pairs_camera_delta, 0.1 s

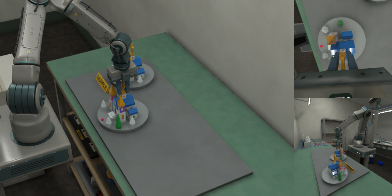R -99 -29 1817, 0 79 61, 90 -27 34, 22. Base. Camera 2052, 0 -79 -61

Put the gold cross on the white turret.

position x=+0 y=-7 z=-5 rotation rx=+0.1 ry=+0.0 rz=-0.1 grip=-1 | base forward=+0 left=+0 turn_left=+0.0
